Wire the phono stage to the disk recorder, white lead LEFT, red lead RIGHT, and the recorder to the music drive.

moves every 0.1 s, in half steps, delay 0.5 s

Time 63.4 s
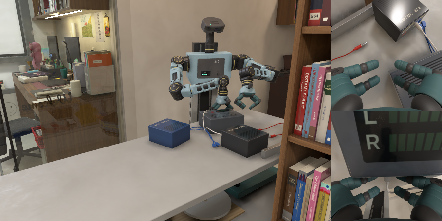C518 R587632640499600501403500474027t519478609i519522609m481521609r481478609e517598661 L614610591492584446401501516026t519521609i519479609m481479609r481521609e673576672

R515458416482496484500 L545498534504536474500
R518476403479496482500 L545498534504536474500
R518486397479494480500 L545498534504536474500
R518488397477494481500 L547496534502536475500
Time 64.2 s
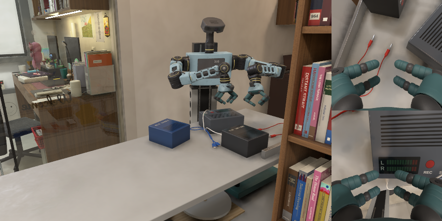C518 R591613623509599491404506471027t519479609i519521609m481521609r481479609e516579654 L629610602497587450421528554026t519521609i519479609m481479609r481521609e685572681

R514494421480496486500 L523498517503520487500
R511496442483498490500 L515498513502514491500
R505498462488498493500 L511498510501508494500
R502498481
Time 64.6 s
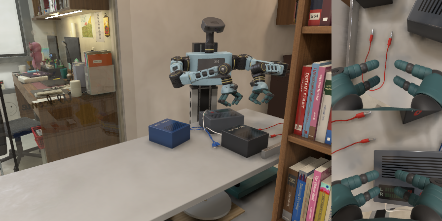C518 R595611604521595478407513467027t519479609i519521609m481521609r481479609e518577653 L638609608500588452440538570026t519521609i519479609m481479609r481521609e691570687

R499500494495500497500 L499498504500502498500
hold
hold
hold
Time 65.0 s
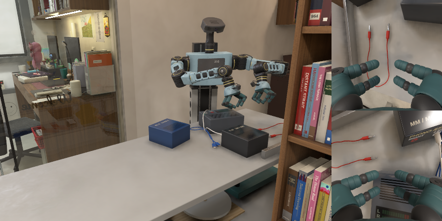C518 R598609591529591469408517464027t519479609i519521609m481521609r481479609e522576653 L642609611501589454452541577026t519521609i519479609m481479609r481521609e694569691

hold
hold
R497498503
L496498501
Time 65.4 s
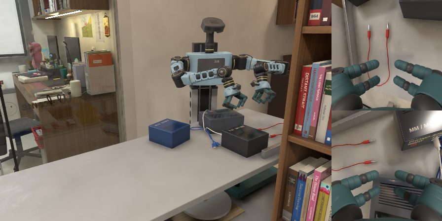C518 R598609589531589467409517463027t519479609i519521609m481521609r481479609e522577653 L643609611502589454453542578026t519521609i519479609m481479609r481521609e695569692

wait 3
L499498502 B501499500
B508494500
B519485500
B529477499
B532475499
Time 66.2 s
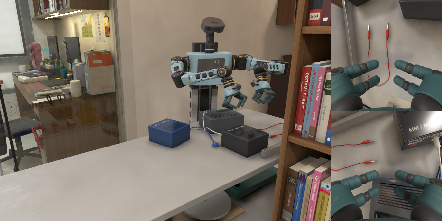C518 R598609589531589467409517463027t519479609i519521609m481521609r481479609e522577653 L642609611502589454453542578026t519521609i519479609m481479609r481521609e695569691

R493502498 B526480499
B513490500
hold
hold
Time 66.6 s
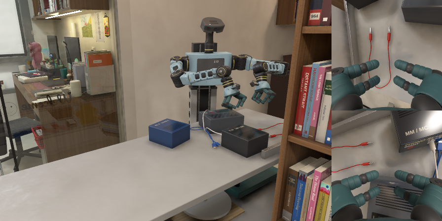C518 R595609584530589467409517463027t519479609i519521609m481521609r481479609e519577650 L640609607501588453453542578026t519521609i519479609m481479609r481521609e692569688

hold
hold
hold
hold
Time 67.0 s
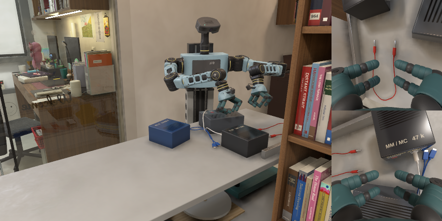C518 R587610573531589467409518463027t519479609i519521609m481521609r481479609e511577639 L632609596502589454454542578026t519521609i519479609m481479609r481521609e685569677

hold
hold
hold
hold
